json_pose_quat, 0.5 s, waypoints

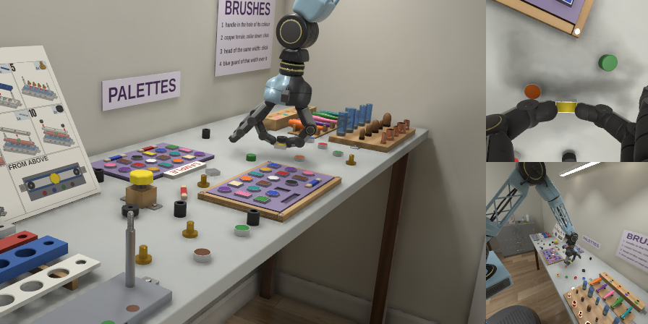R 652 -160 27, 6 0 -100, 100 0 6, 22, tips 0 -25 157, 30 114 166, 0 21 160, -30 115 164. Camera 489 1177 375, 18 -94 -29, -98 -21 6
{"arm": {"position": [0.652, -0.160, 0.027], "rotation": [0.022, 0.708, 0.706, 0.024], "gripper": 0.022, "thumb": [0.000, -0.025, 0.157], "index": [0.030, 0.114, 0.166], "middle": [0.000, 0.021, 0.160], "ring": [-0.030, 0.115, 0.164]}}

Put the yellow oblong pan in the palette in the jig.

{"arm": {"position": [0.622, 0.026, 0.048], "rotation": [0.023, 0.779, 0.627, 0.018], "gripper": 0.019, "thumb": [0.000, -0.024, 0.157], "index": [0.030, 0.119, 0.161], "middle": [0.000, 0.019, 0.159]}}
